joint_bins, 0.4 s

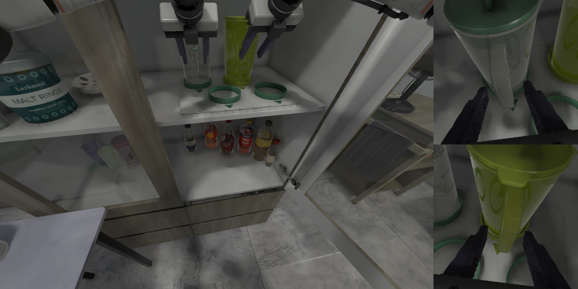R joints 118 19 -101 55 -85 63 25, 736 -118 1237, 68 17 -71, 25 -97 0, 56. L joints 120 8 -102 57 -98 74 56, 709 74 1228, 70 7 -71, 10 -100 0, 56. Torso joints 375. Base. Head 0 43. Camera 154 0 1349, 73 0 -68, 0 -100 0

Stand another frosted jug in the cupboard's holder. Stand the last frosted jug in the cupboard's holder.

156 154 121 181 131 140 158 128 149 144 136 173 134 148 151 128 128 128 128 128 128 128
